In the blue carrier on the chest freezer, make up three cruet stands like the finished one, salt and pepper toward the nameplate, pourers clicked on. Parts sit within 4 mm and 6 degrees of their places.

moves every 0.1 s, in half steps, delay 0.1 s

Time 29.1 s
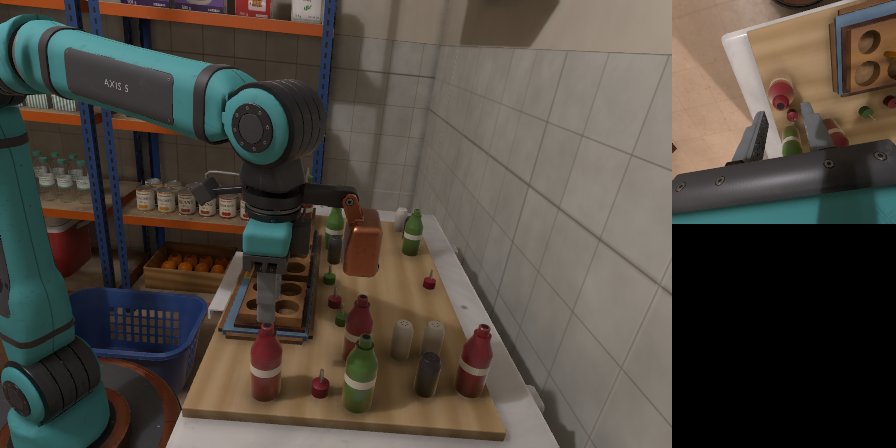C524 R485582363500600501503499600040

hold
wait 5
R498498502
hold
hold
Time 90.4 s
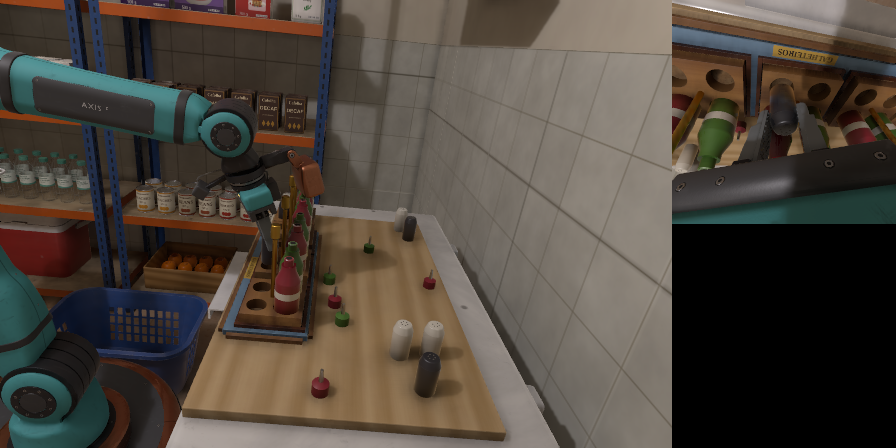C524 R476594434530594513462500592030

R499512502
R498512499
R498512499
R498512499
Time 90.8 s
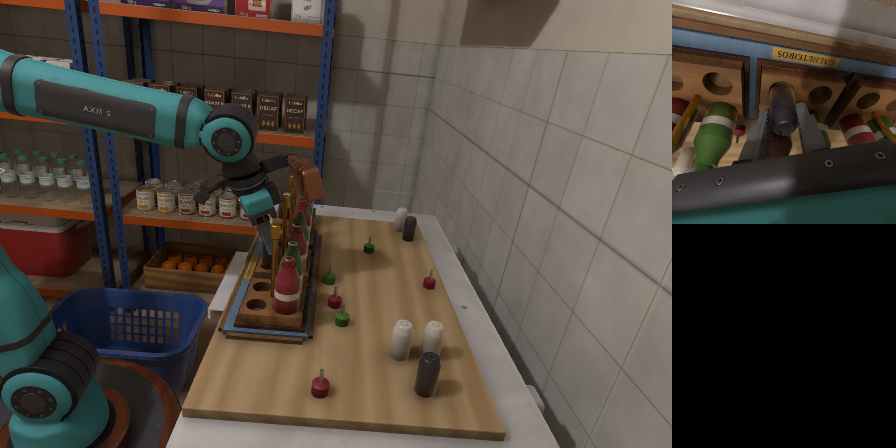C524 R476596435530594513462500592030

R497512501
R497512501
R497512501
R498514499
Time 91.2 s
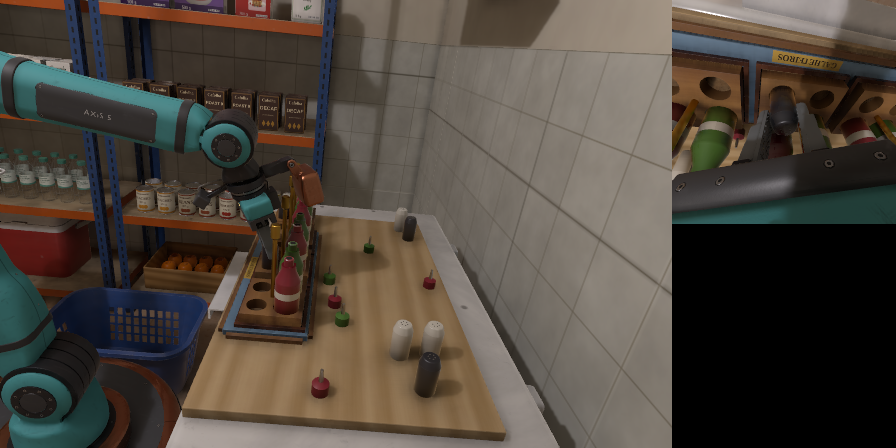C524 R476599435530594513462500592030

R498512499
R498510499
hold
hold
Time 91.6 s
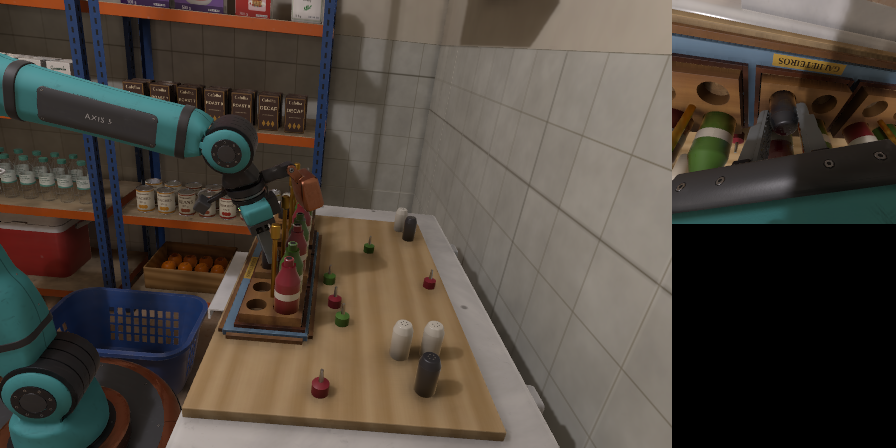C524 R476601434530594513462500592030

hold
R498500499
R498498499500500500511
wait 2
R497496501
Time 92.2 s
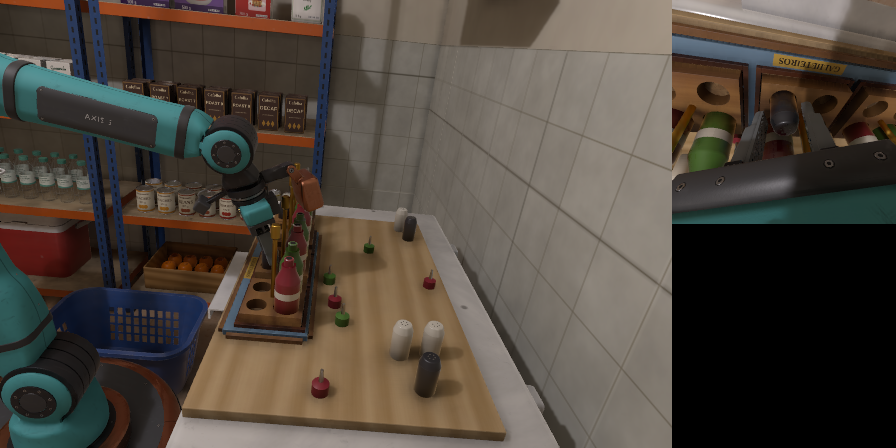C524 R476601434530594513462500592041

R497494501
R497484501
R498470499
R498442499
R498414499
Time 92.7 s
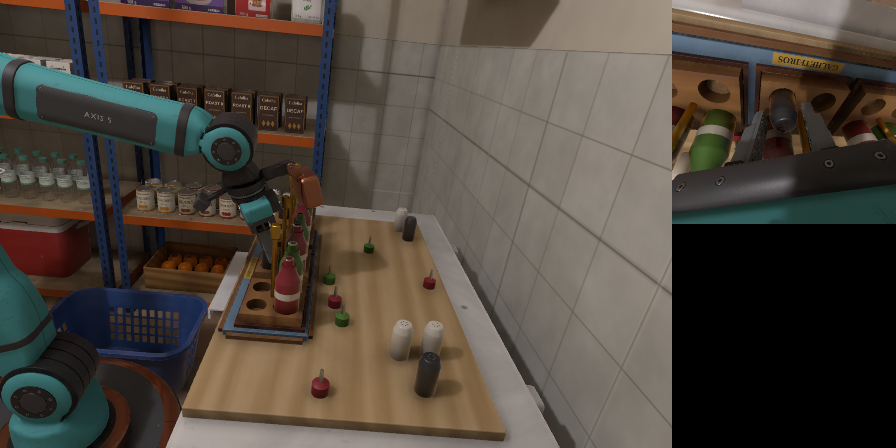C524 R476600435530594513462500592041

R497392501
R498380499
R502376496
R508378490500502500500
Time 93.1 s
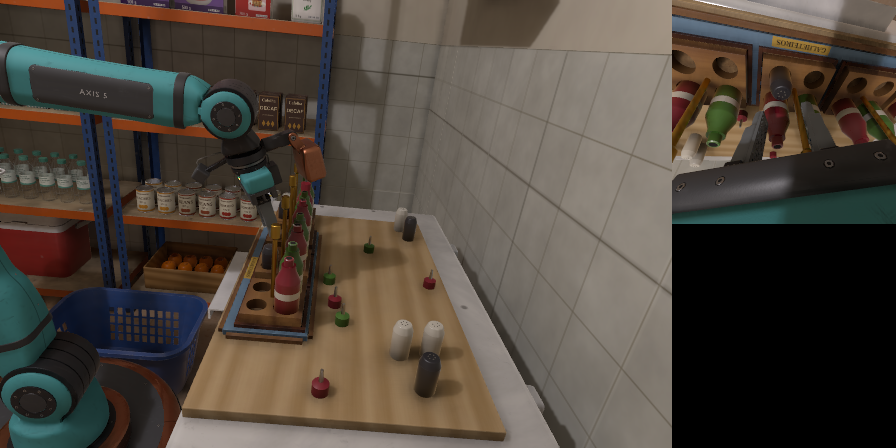C524 R476584434530594513462500592041

R530394476500506500500
R553416455500512500500
R582448432500518500500
R601472415500522500509
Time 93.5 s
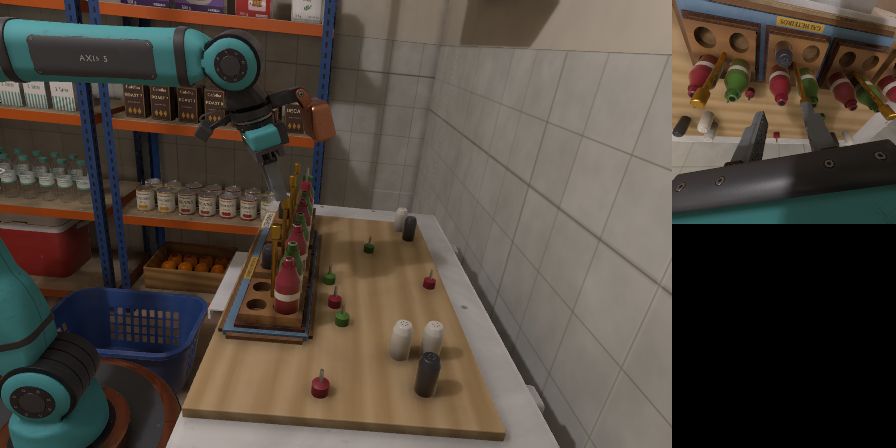C524 R480566431531594512464500593041

R613492404500524500500
R618504401500526500500
R618522400500526500500
R617542401498526500500
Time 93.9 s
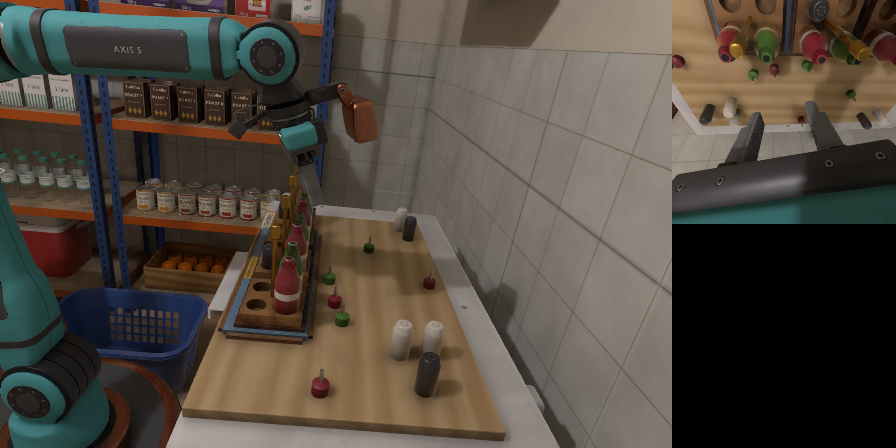C524 R495563419532594509475499597050

R616566401498526500500
R614584404498524500500
R611596406498524500500
R605600412498522498500
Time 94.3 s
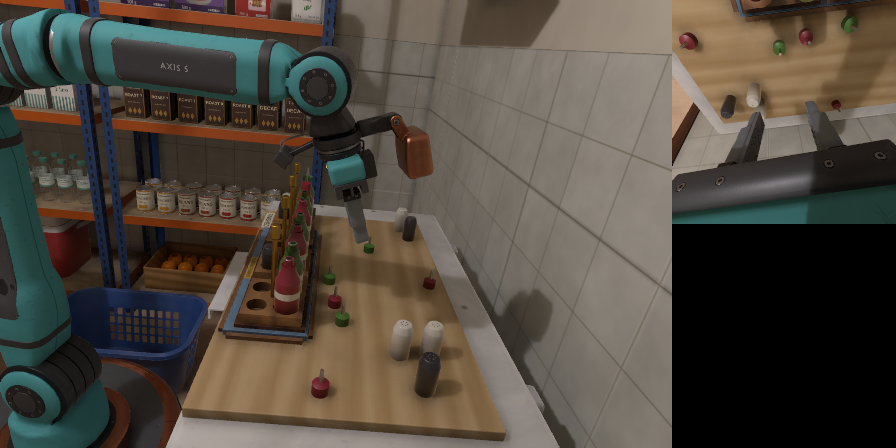C524 R514570403532595504489499599050

R589600426498520498500
R568594442500516498500
R542576464
R520554482
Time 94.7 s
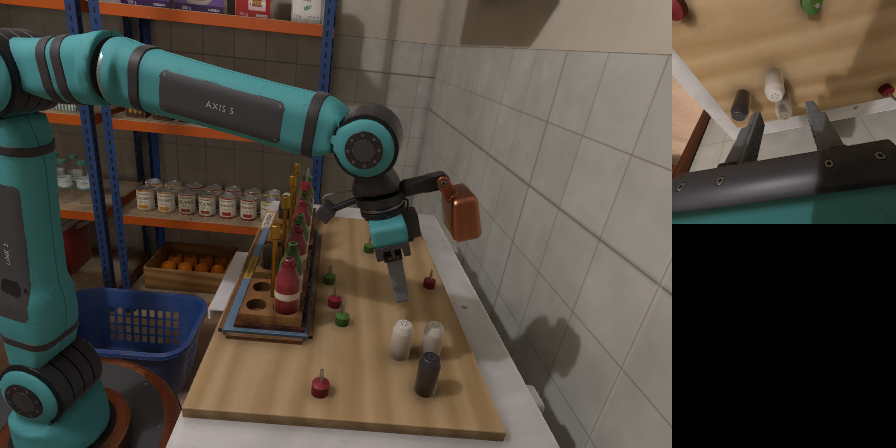C524 R532588388532595500502499600050

R506530494
hold
hold
hold
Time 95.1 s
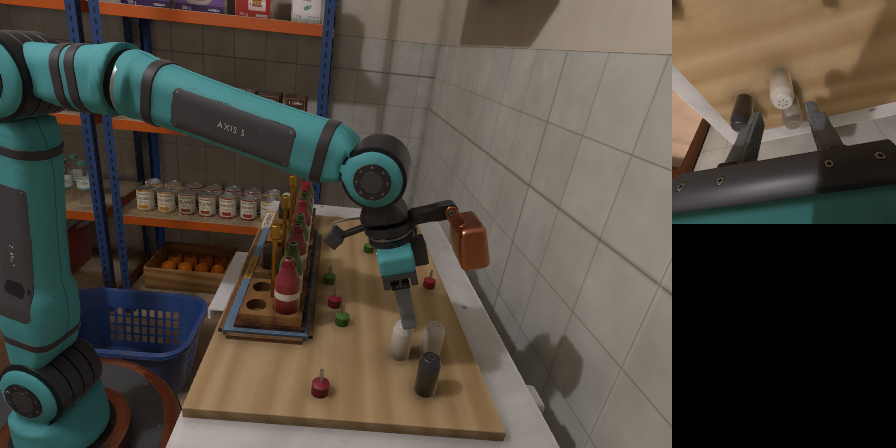C524 R535595386533595499504499600050

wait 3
R498498502
hold
hold
R498510502
R496524504
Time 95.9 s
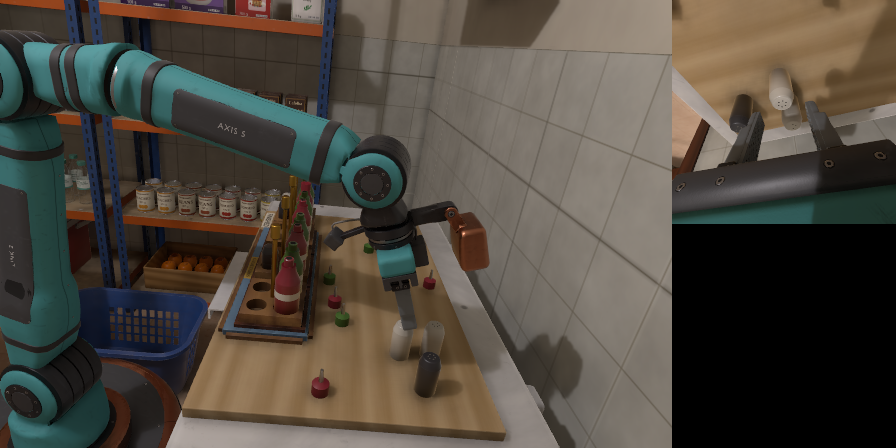C524 R535595386533594499504499600050

R496538504
R496544502
R498538500
R498530500
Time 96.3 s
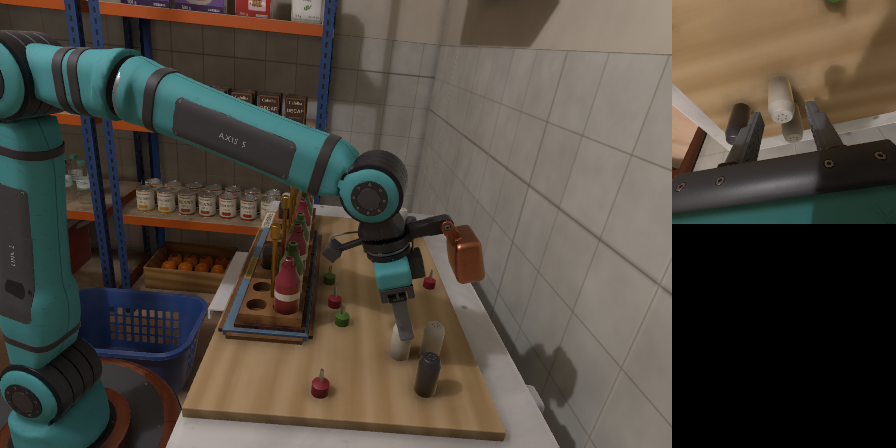C524 R535602386533594499504499600050

hold
hold
hold
R498498500498500500473
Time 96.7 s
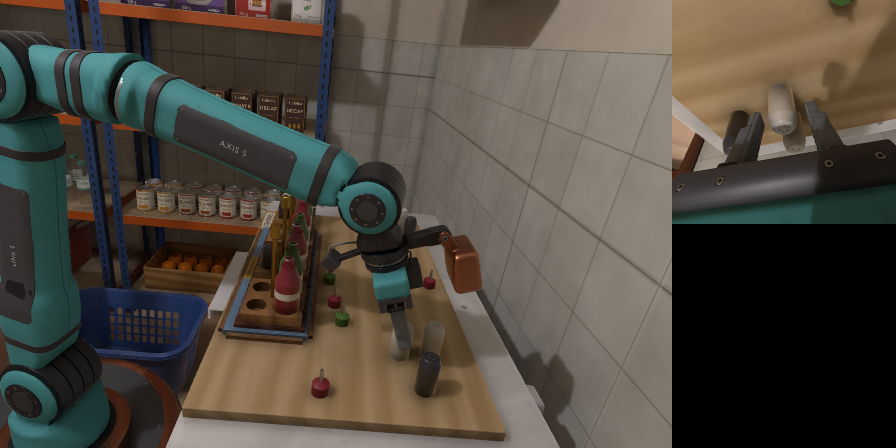C524 R535605386533594499504499600050

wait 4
R498498502500500500492
hold
hold
R498484500
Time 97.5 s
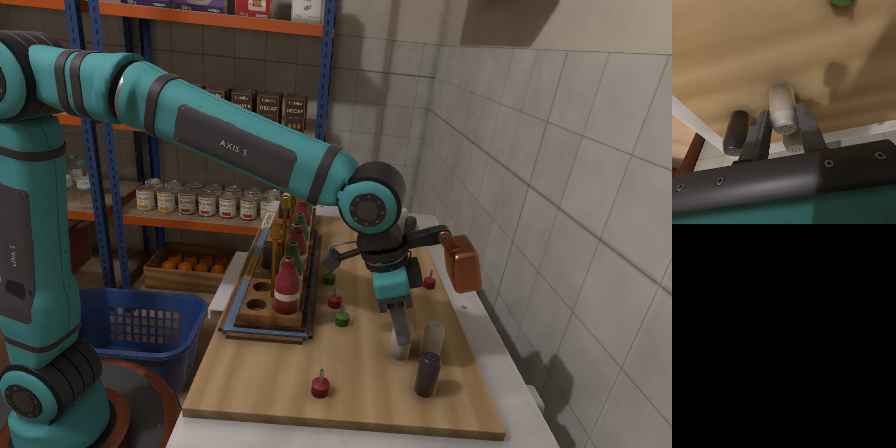C524 R535605386533595499504500600030

R496466502
R478432509500504500500
R457404522500508500500
R423384537500514500500
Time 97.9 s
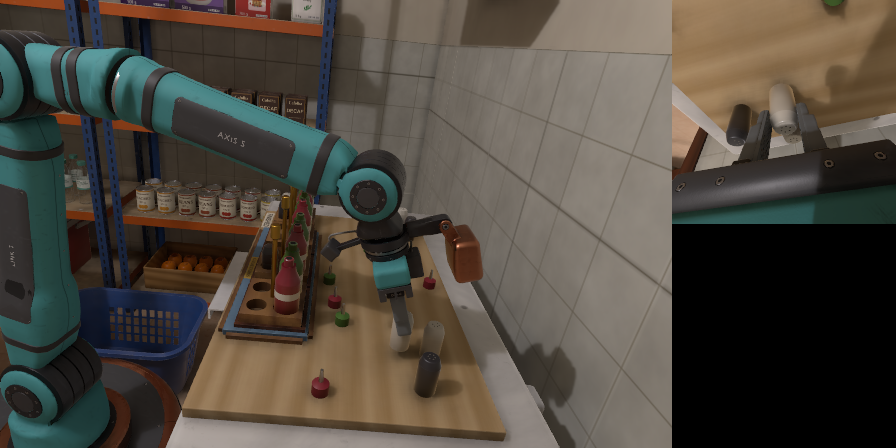C524 R534599387532595498505500600030

R397374550500518500500
R378374557500520500500
R370376562500520500500
R367380562500522500500
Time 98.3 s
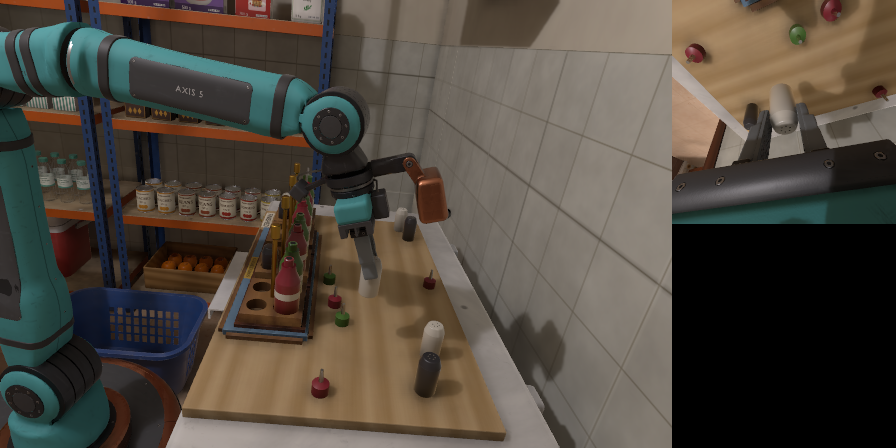C524 R520582393532594496513500599030

R367384564500522500500
R362398565500524502500
R359418567500524502500
R364450565501522502500
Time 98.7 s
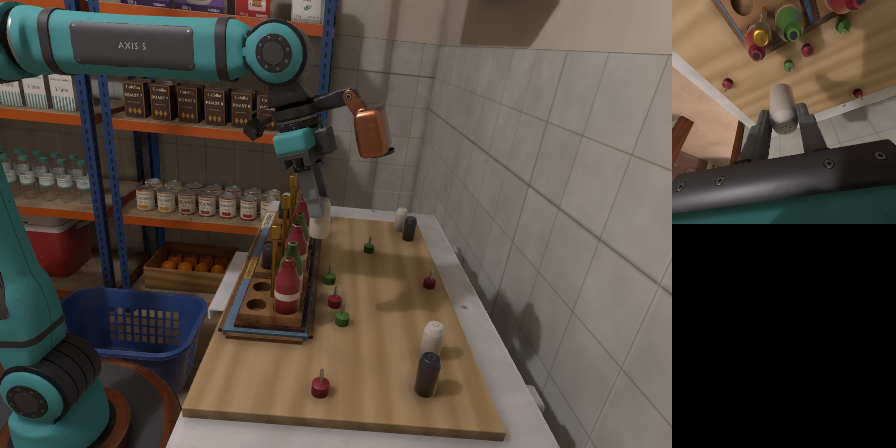C524 R499563404532594491525500597030

R379480557500520500500
R413518542500514500500
R446550526
R473580513501504502500
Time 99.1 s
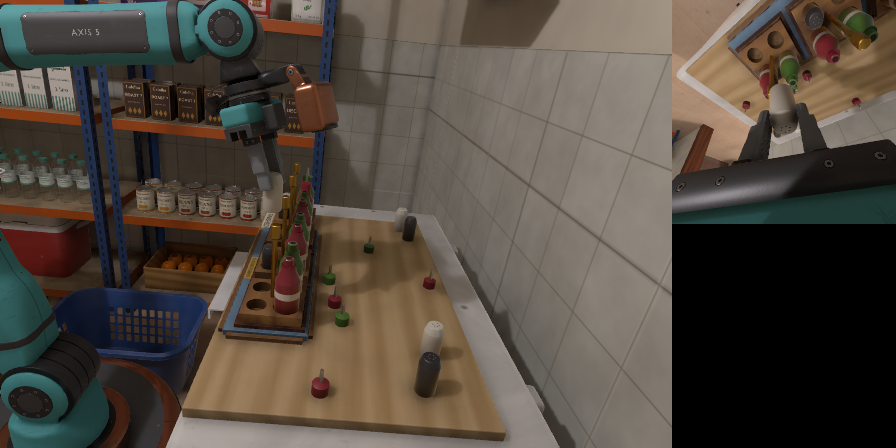C524 R478559414531594487537500593030

R489596504
R494606502
R498610501
R497608499
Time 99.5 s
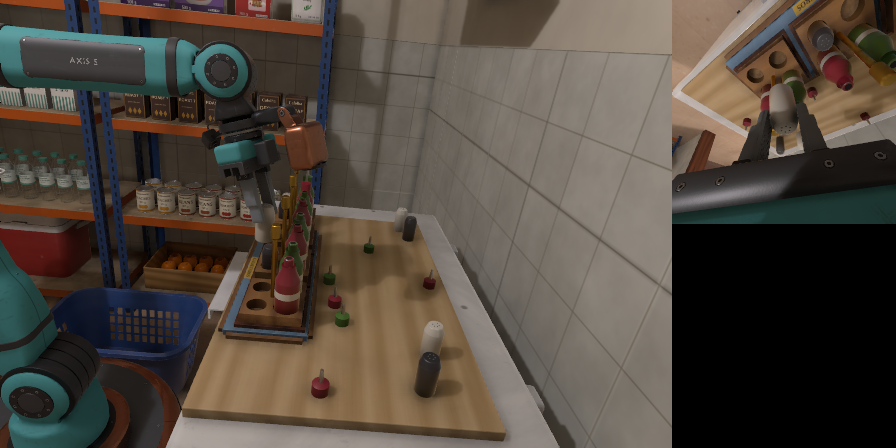C524 R476574415530595487538500592030

R497602499
R497582499
R496560502
R496534502
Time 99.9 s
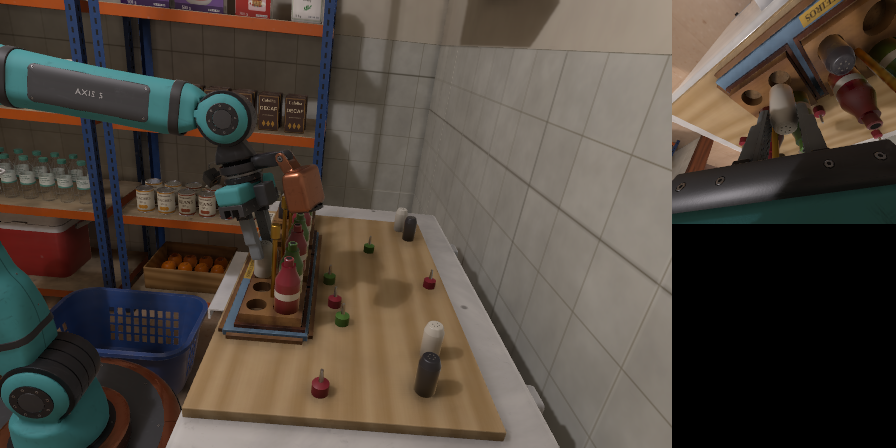C524 R476589415530595487538500592030

hold
hold
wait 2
R499500498
R499504498
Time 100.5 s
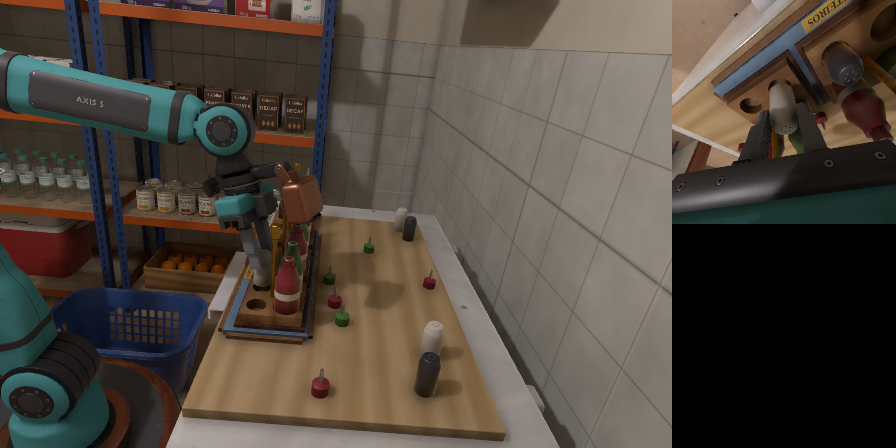C524 R476594415530595487538500592030

R499508498
R499510498
R499512498
R498512501
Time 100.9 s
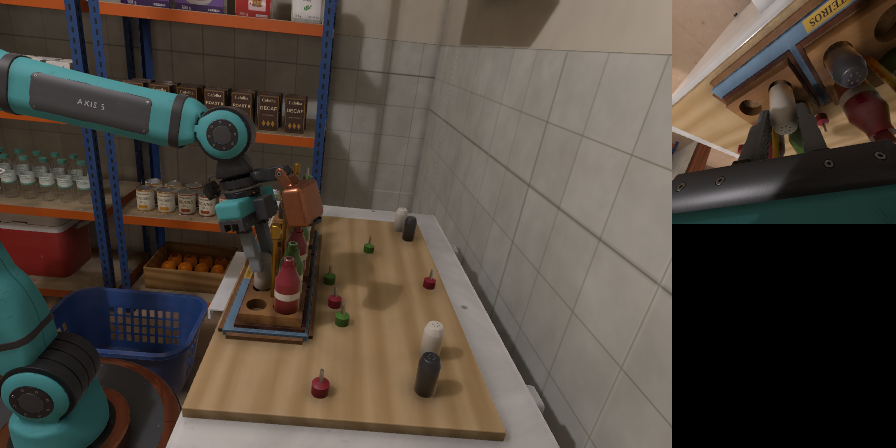C524 R476596414530595487538500592030

R498512501
R498512501
R498514501
R498514501
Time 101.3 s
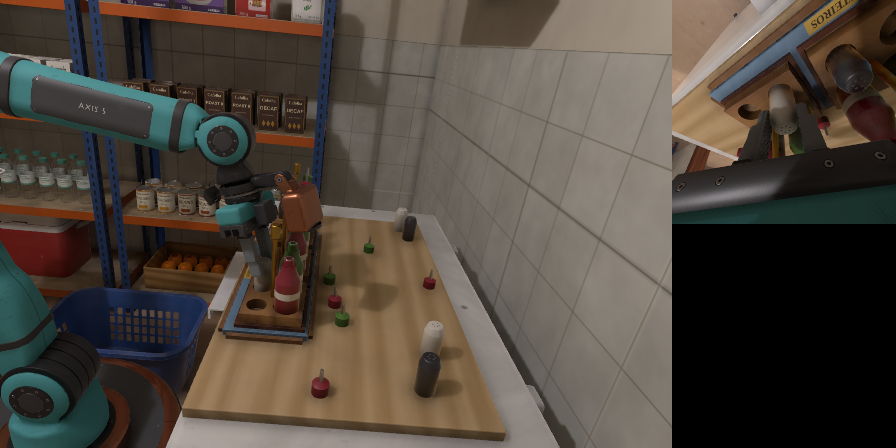C524 R476598414530595487538500592030

R498514501
R497512499
R497510499
hold
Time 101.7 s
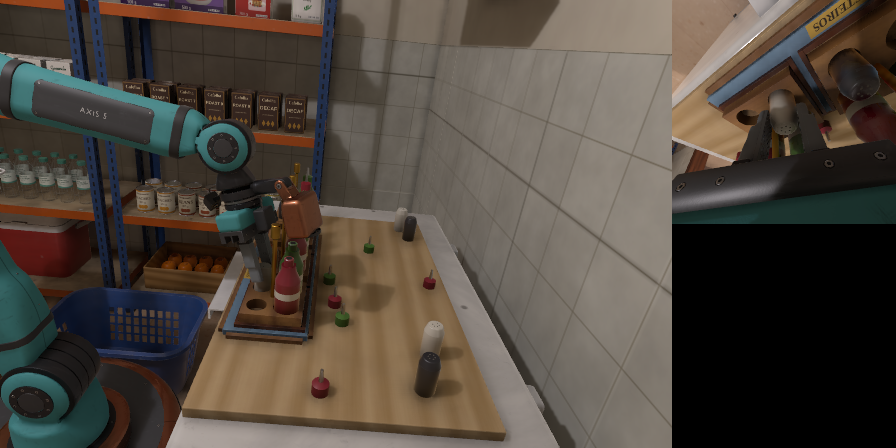C524 R476600414530595487538500592030

hold
R498500501
R498498501500500500511
hold
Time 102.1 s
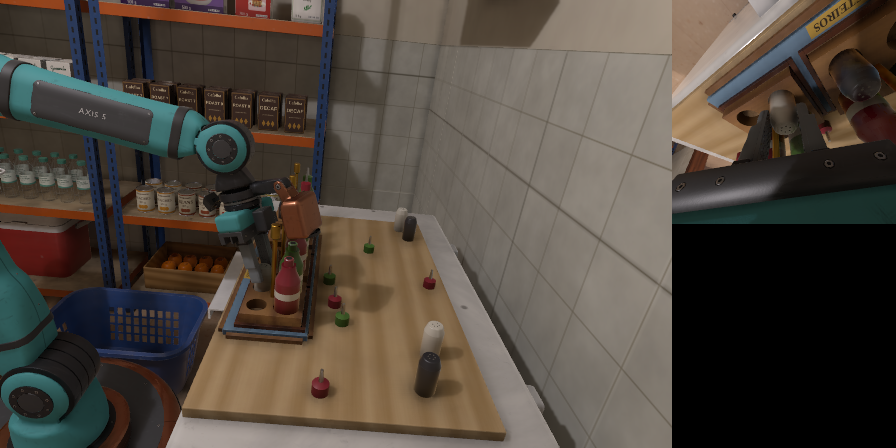C524 R476601414530594487538500592030

hold
hold
R497494499
R497484499
R498468501
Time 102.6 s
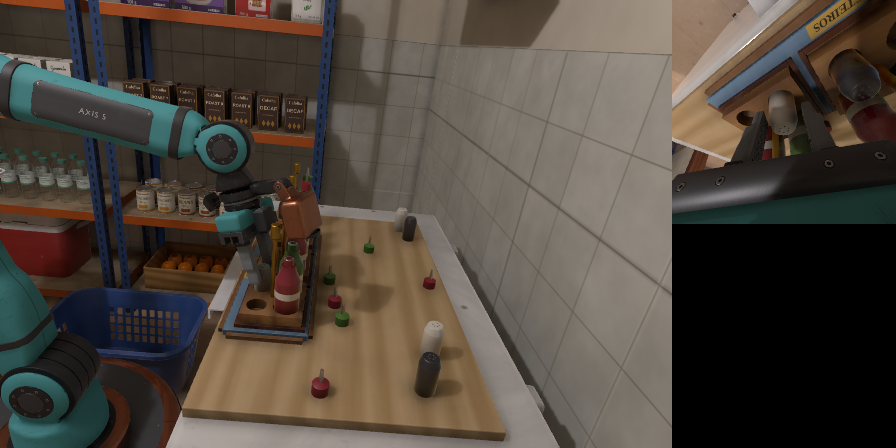C524 R476601414530594488538500592041

R498440501
R498414501
R497392499
R499380498
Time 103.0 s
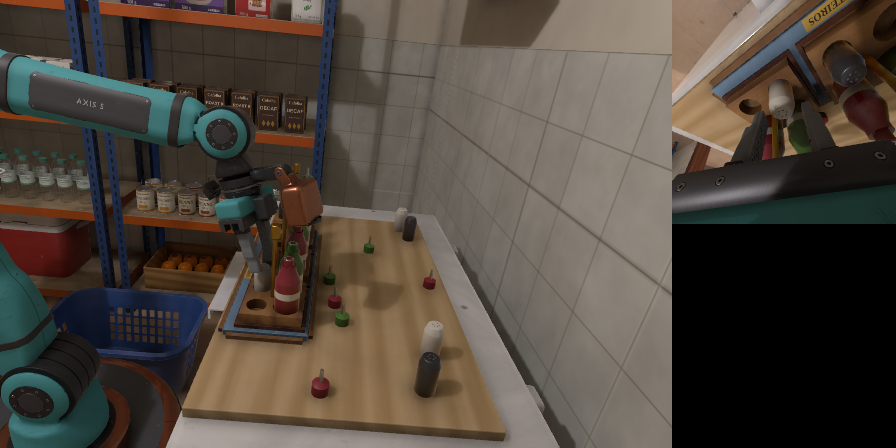C524 R476593414530594488538500592041

R504376498
R513378495
R537396485
R567418473
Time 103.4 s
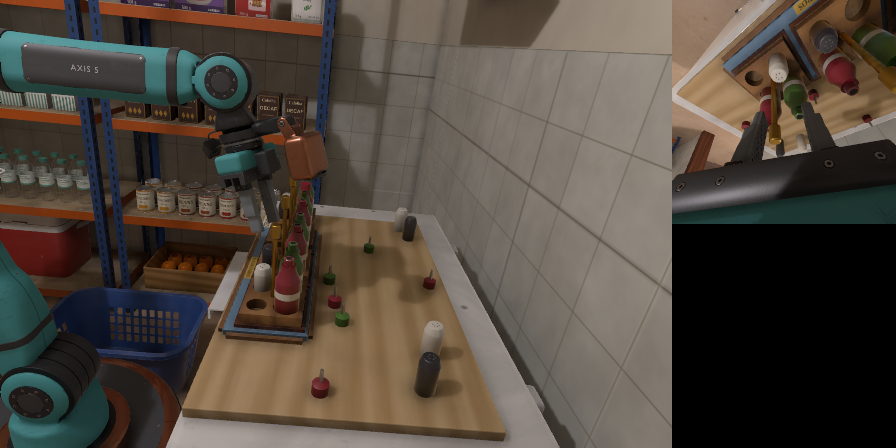C524 R476576414531594488538500592041

R601450461
R625476451500500500509
R638494447
R643504443500500500500
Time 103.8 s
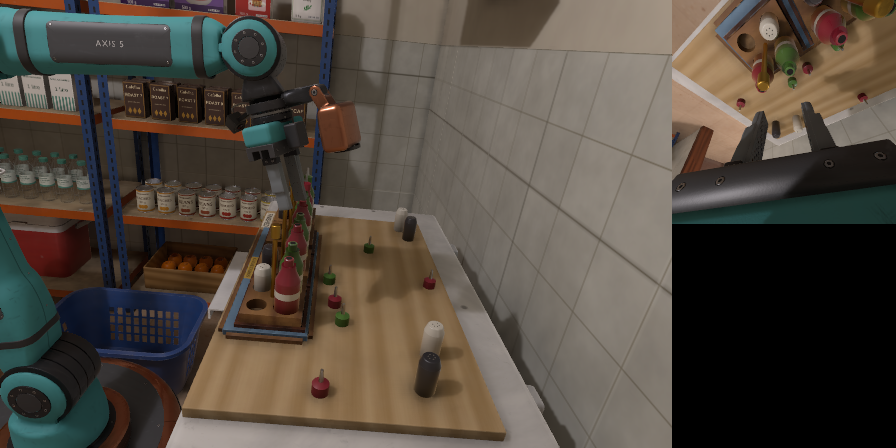C524 R490563409530595488538500592045

R643522443
R641540442
R639564445
R636582446
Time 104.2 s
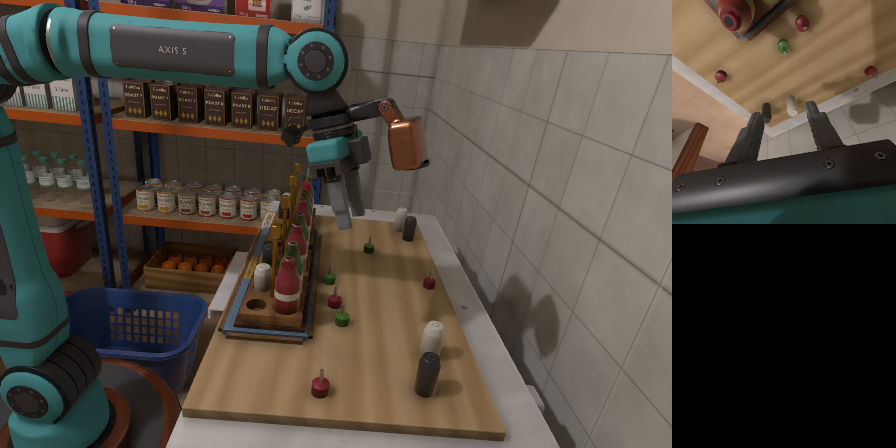C524 R514566400530595488538500592050

R632594448
R627598450
R608598458
R584592468
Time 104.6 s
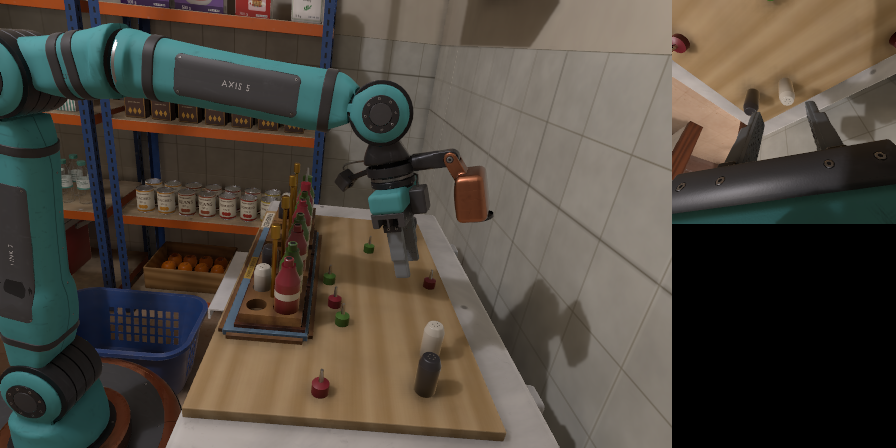C524 R536580391530595488538500592050

R550574479
R522552491
R506528498
hold
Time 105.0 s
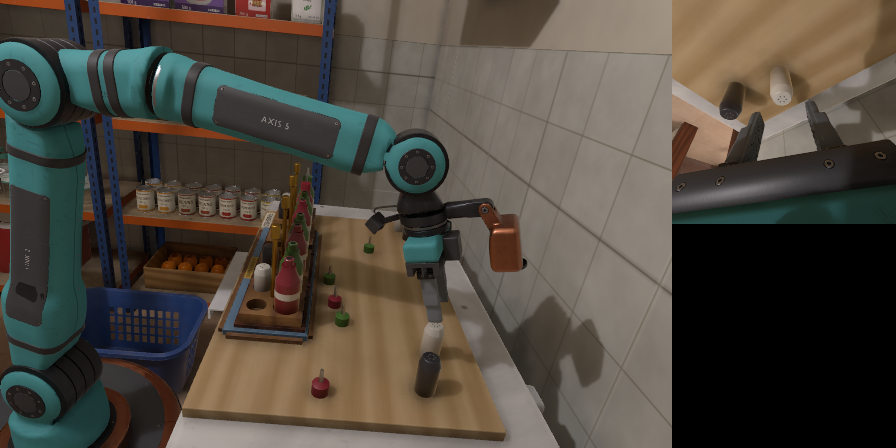C524 R547593387530595488538500592050

hold
hold
hold
R498510501
R498524501
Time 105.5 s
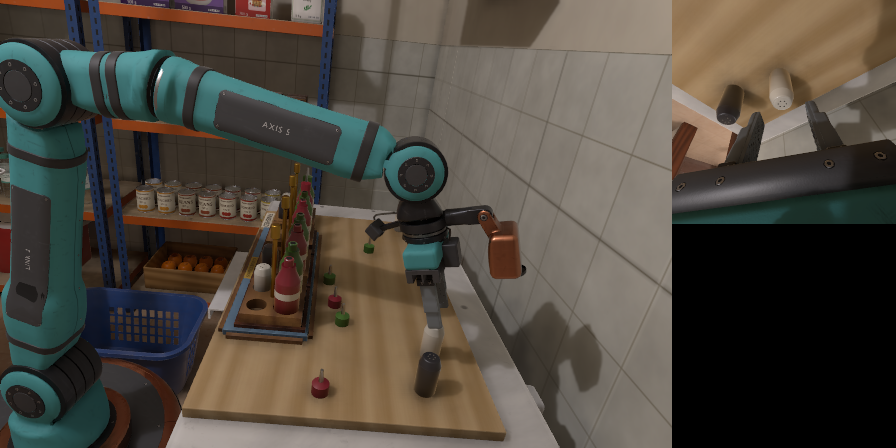C524 R548595387530595488538500592050

R498538501
R498544501
R498540501
R498530501
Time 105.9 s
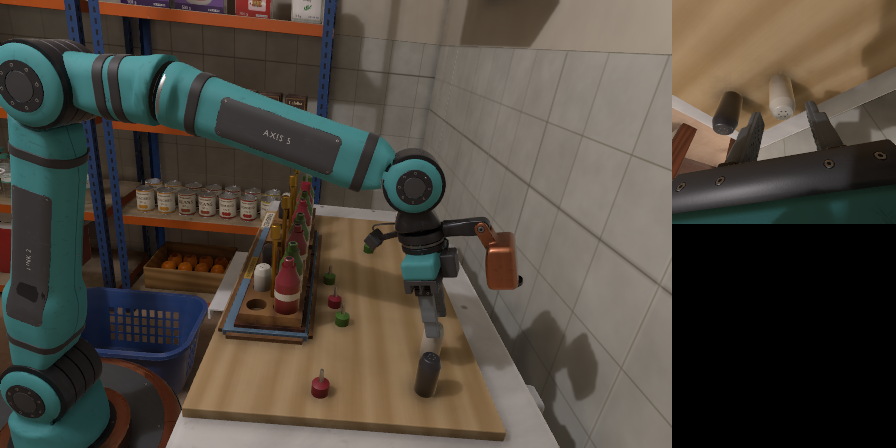C524 R548600387530595488538500592050

R498518501
hold
hold
R498498501500500500473
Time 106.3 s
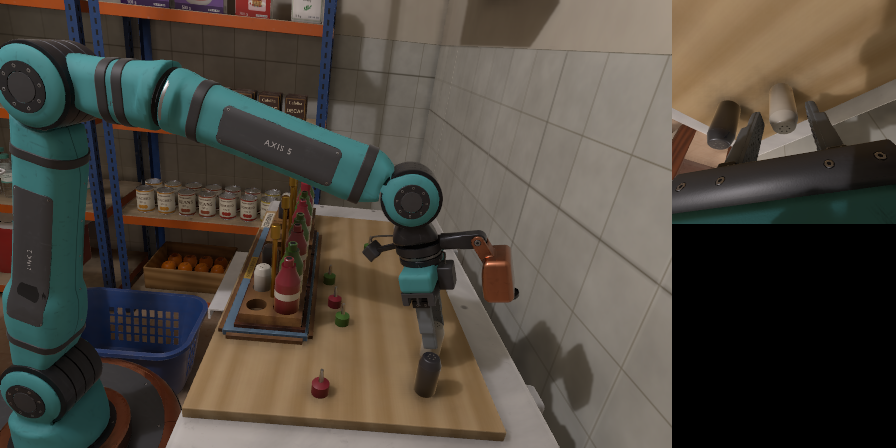C524 R548605387530595488538500592050

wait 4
R498498501500500500492
hold
hold
R498484501
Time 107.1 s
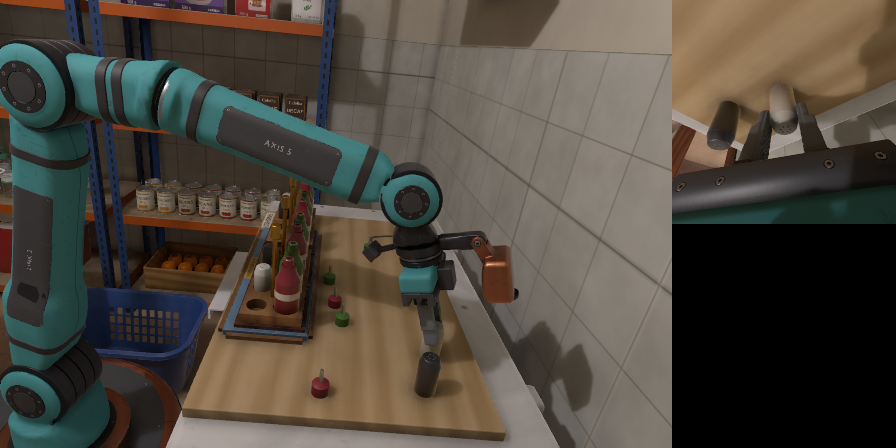C524 R548605387530595488538500592030

R496464502
R485432511
R468402526
R441382550
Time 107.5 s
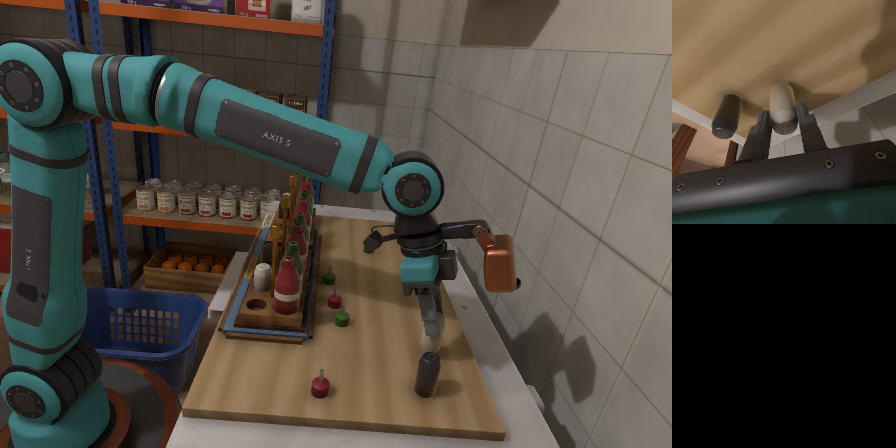C524 R547599387530595488538500592030

R417374571
R401376586
R393378592
R390380595
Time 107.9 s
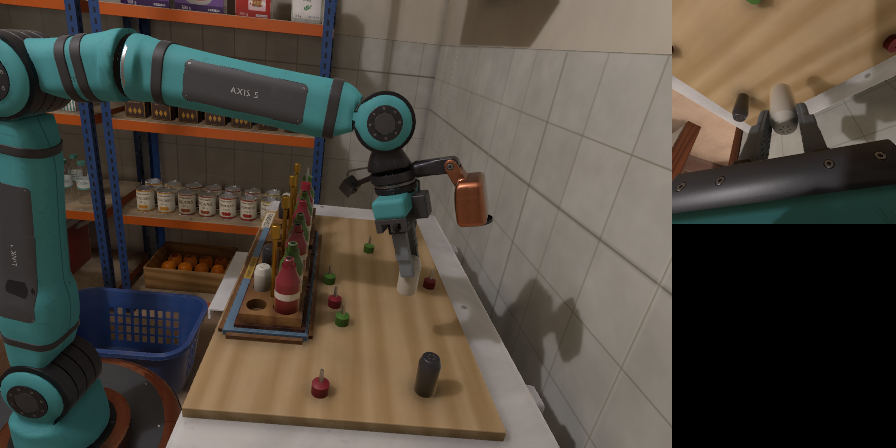C524 R536582397530594488538500592030

R388380596
R386382597
R385388599
R381406601
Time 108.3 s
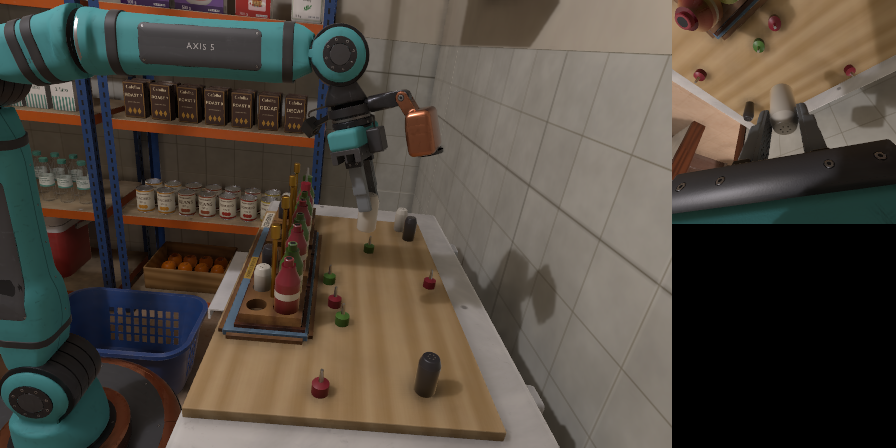C524 R516560414530594487538500592030

R377430605
R373460606
R374486608
R379514604
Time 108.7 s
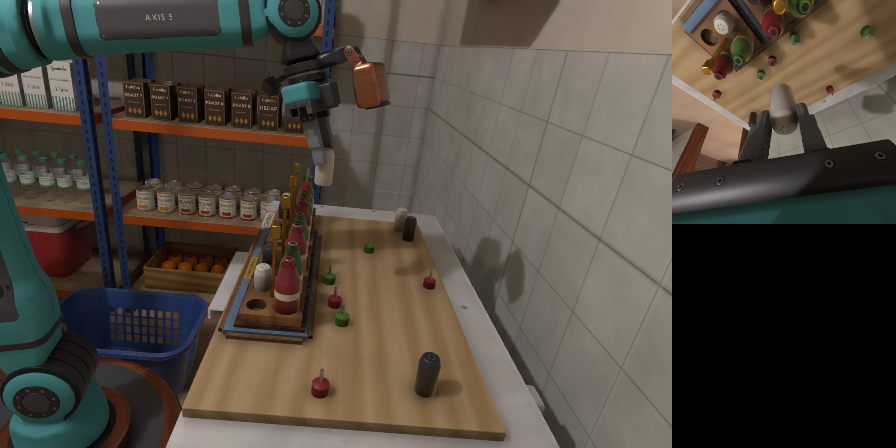C524 R499550429531594487538500592030

R386540597
R410570576
R436592555
R465608530
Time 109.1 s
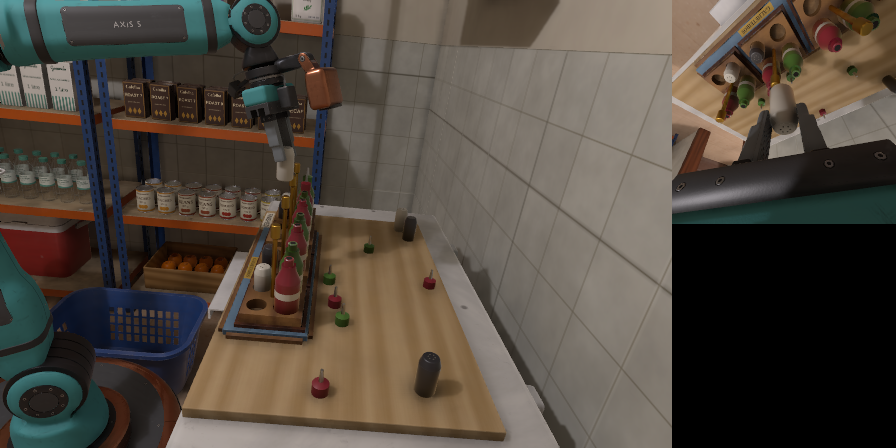C524 R481554444531594487538500592030

R482614514
R493614503
R496612502
R498608501
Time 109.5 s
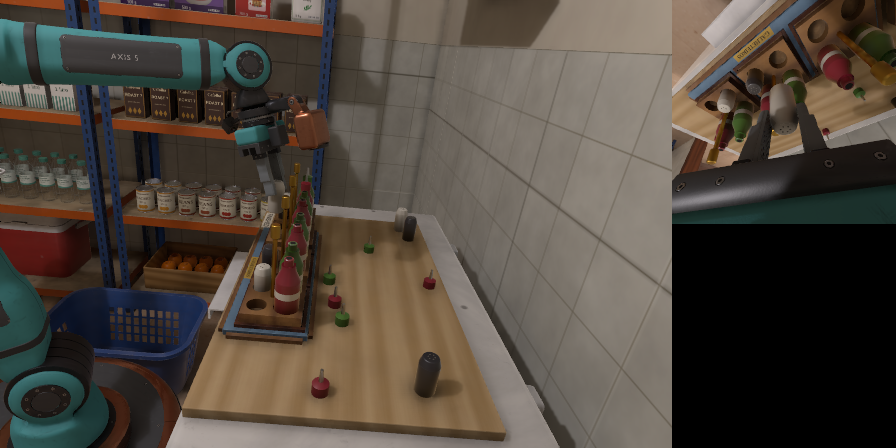C524 R477572448530595488538500592030

R498602501
R496582500
R496560500
R496532500
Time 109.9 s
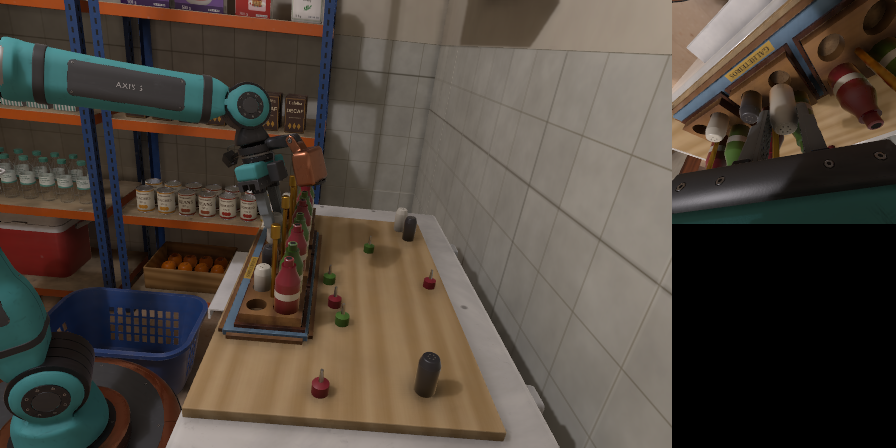C524 R476591448530595488538500592030

R498514501
hold
hold
hold
